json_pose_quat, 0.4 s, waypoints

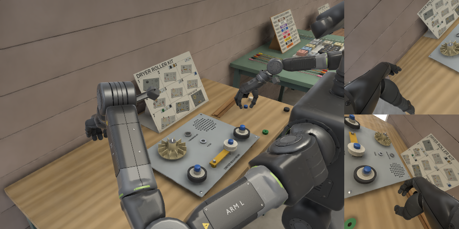R 402 -376 110, 0 1 -100, 78 62 1, 33, tips 15 23 124, 24 70 125, 7 71 125, -10 40 66, -22 39 59. L 437 379 305, 0 0 -100, -97 25 0, 96, tips 15 12 123, 21 -106 124, 4 -106 125, -13 -107 122, -28 -104 102. Base. Camera -80 734 774, 55 -65 -52, -76 -65 -1
{"right": {"position": [0.402, -0.376, 0.110], "rotation": [0.001, -0.435, -0.900, -0.004], "gripper": 0.033, "thumb": [0.015, 0.023, 0.124], "index": [0.024, 0.070, 0.125], "middle": [0.007, 0.071, 0.125], "ring": [-0.010, 0.040, 0.066], "little": [-0.022, 0.039, 0.059]}, "left": {"position": [0.437, 0.379, 0.305], "rotation": [0.002, 0.613, -0.790, 0.001], "gripper": 0.096, "thumb": [0.015, 0.012, 0.123], "index": [0.021, -0.106, 0.124], "middle": [0.004, -0.106, 0.125], "ring": [-0.013, -0.107, 0.122], "little": [-0.028, -0.104, 0.102]}, "base": [0.000, 0.000, 0.000]}

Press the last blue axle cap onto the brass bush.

{"right": {"position": [0.467, -0.528, 0.059], "rotation": [0.000, -0.634, -0.774, -0.001], "thumb": [0.015, 0.022, 0.124], "index": [0.024, 0.071, 0.125], "middle": [0.006, 0.071, 0.125], "little": [-0.021, 0.039, 0.059]}, "left": {"position": [0.438, 0.378, 0.305]}}
